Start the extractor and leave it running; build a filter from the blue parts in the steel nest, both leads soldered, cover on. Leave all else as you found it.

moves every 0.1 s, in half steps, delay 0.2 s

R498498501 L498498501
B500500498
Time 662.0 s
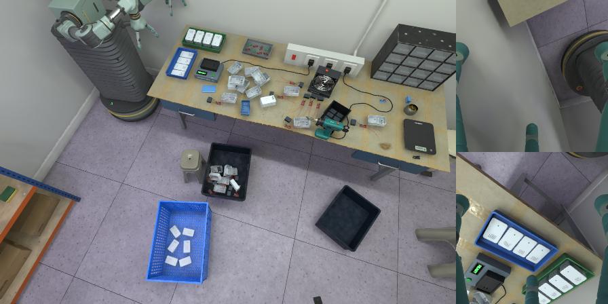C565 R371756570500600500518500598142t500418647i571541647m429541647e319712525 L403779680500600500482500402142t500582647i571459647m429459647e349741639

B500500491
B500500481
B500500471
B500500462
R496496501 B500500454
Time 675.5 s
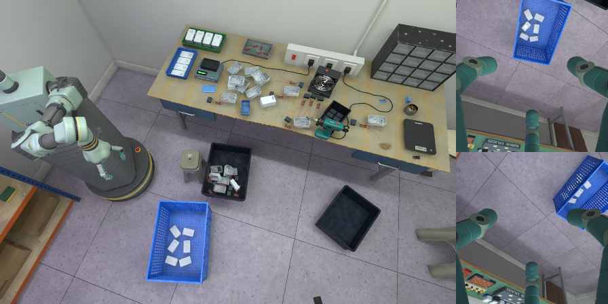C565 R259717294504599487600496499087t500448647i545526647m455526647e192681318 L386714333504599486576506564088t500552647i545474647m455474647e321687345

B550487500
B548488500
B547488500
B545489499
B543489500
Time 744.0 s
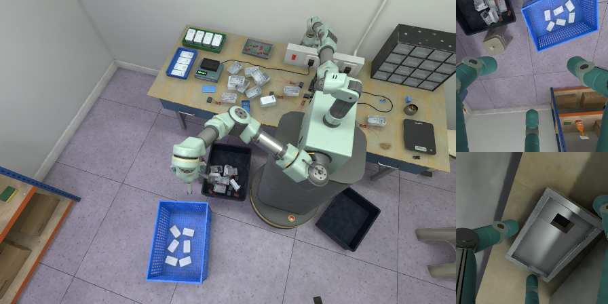C565 R642807596509598520459522412109t500474647i570540647m431540647e636725518 L466714325487599504510506401088t500552647i545474647m455474647e512687371

hold
R500500496
hold
hold
hold
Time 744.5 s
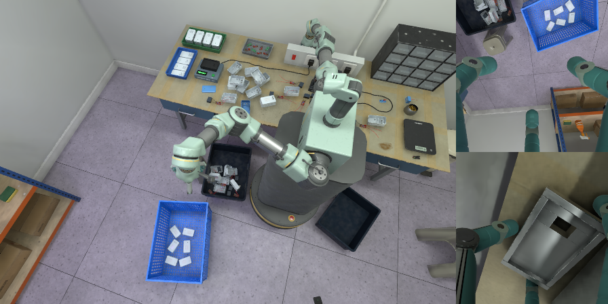C565 R642809596509598520459522412109t500474647i570540647m431540647e634727518 L466714325487599504510506401088t500552647i545474647m455474647e512687371

hold
hold
hold
R499494492
hold
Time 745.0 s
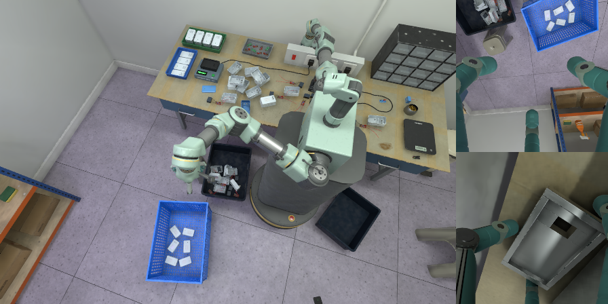C565 R642809596509598520459522412109t500474647i570540647m431540647e634727518 L466714325487599504510506401088t500552647i545474647m455474647e512687371

hold
hold
hold
hold
hold
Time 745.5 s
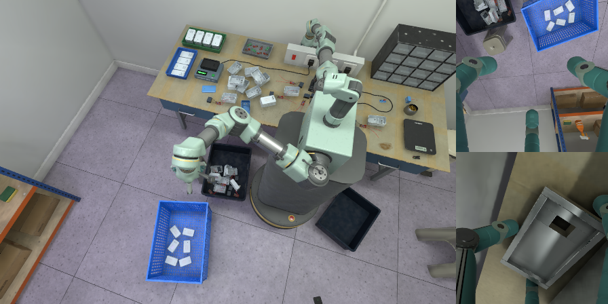C565 R642809595509598520459522412109t500474647i570540647m431540647e635726518 L466714325487599504510506401088t500552647i545474647m455474647e512687371

hold
hold
hold
hold
hold
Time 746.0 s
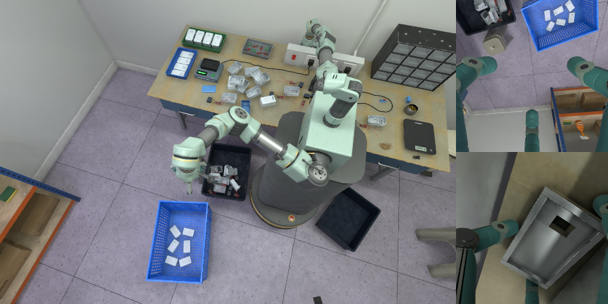C565 R642809595509598520459522412109t500474647i570540647m431540647e635726518 L466714325487599504510506401088t500552647i545474647m455474647e512687371

hold
hold
hold
hold
Rt500506500i497498500m503498500
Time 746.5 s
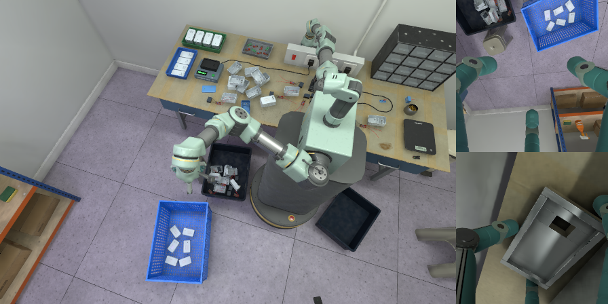C565 R642809595509598520459522412109t500474647i570540647m431540647e635726518 L466714325487599504510506401088t500552647i545474647m455474647e512687371

Rt500507500i496498500m504498500
Rt500504500i496498500m504498500
Rt500501499i497498499m503498499
Ri497498500m503498500
Ri496498500m504498500
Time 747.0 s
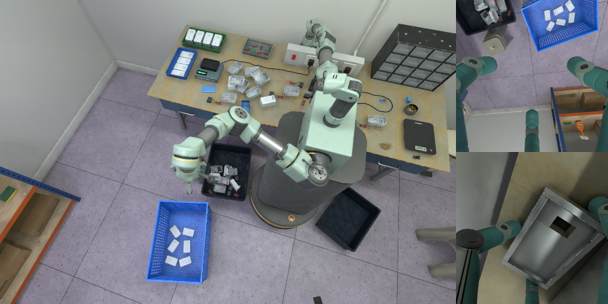C565 R642809595510598520459522412100t500477648i565538647m435538647e635726518 L466714325487599504510506401088t500552647i545474647m455474647e512687371

Ri495498500m501499500
Rt500510496i489494502m511494502
Rt500524489i467481502m534481502
Rt500535478i447469493m554469493
Rt500537475i442467489m559467489
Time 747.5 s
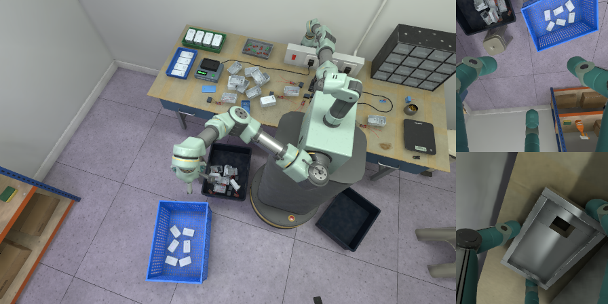C565 R642809595509598520459522412094t500478646i562535647m438535647e635726518 L466714325487599504510506401088t500552647i545474647m455474647e512687371

Rt500537475
hold
hold
Rt500536476
hold
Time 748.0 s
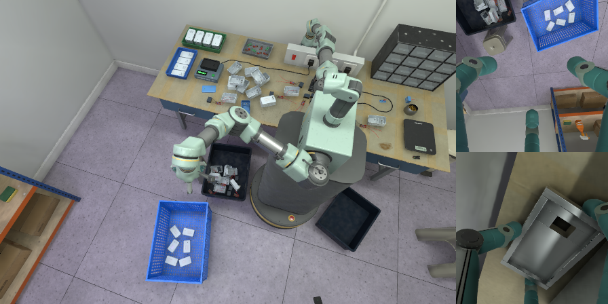C565 R642809595509598519459521411091t500479646i561533647m439534647e635726518 L466714325487599504510506401088t500552647i545474647m455474647e512687371

hold
hold
hold
hold
hold
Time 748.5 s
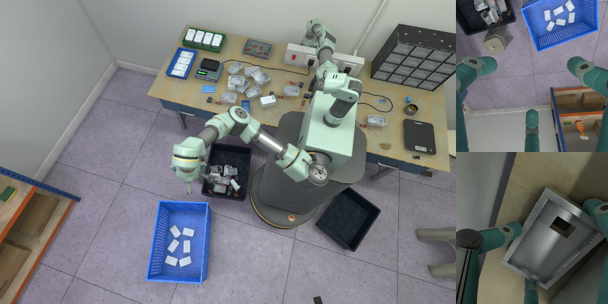C565 R642809595509598519459521411091t500479646i561533647m439534647e635726518 L466714325487599504510506401088t500552647i545474647m455474647e512687371

hold
hold
hold
hold
hold
